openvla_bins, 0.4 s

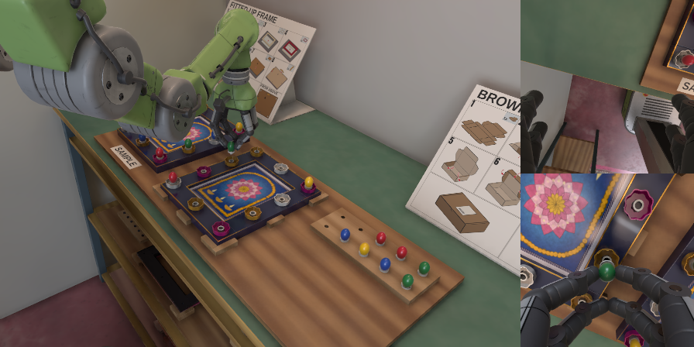R -61 -80 994, -5 83 56, -93 -24 27, 13, tips 18 -14 146, 18 15 146, -18 7 144, -18 -5 143. L -495 -259 1083, -5 83 56, 80 37 -48, 126, tips 18 74 147, 18 -74 147, -18 -74 147, -18 74 147. Base. Camera 584, 5 -83 -56

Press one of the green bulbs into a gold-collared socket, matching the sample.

127 140 137 128 128 128 1 129 128 128 128 128 128 128 128 128 128 128 128 128 128 128 128 128 128 255 128 128 128 128 128 128 128 128 128 128 128 128 128 128 128
